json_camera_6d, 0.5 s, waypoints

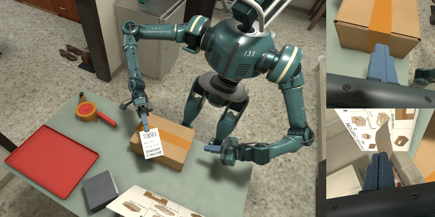R -68 86 798, 25 90 -35, 2 36 93, 0. L 192 174 835, -81 1 58, 40 -71 58, 0. Base. Camera 893, 6 -62 -79
{"right": {"position": [-0.068, 0.086, 0.798], "rotation": [-0.969, 0.237, -0.075, 0.016, 0.360, 0.933], "gripper": 0.000}, "left": {"position": [0.192, 0.174, 0.835], "rotation": [-0.417, -0.709, -0.569, 0.403, -0.705, 0.583], "gripper": 0.000}, "base": [0.000, 0.000, 0.000]}

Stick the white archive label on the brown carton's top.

{"right": {"position": [-0.042, 0.050, 0.841], "rotation": [-0.713, 0.570, -0.408, -0.110, 0.484, 0.868], "gripper": 0.000}, "left": {"position": [0.143, 0.109, 0.851], "rotation": [-0.665, -0.665, -0.341, 0.399, -0.702, 0.590], "gripper": 0.000}, "base": [0.000, 0.000, 0.000]}
